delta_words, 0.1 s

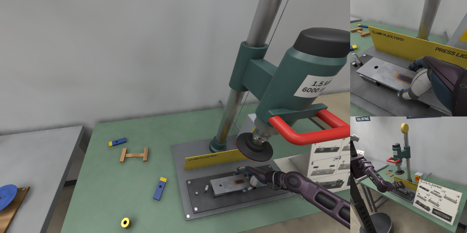R 274 612 238, -51 85 -16, -18 8 98, 50, tips 12 7 105, 19 71 105, 5 68 105, -9 36 47, -18 35 42. Base. Camera 668, 0 69 72, 100 0 0

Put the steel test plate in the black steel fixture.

R down 3 tipaway 0 close 15t505532493i498481497m501488497r500500500l500500500 B500500500
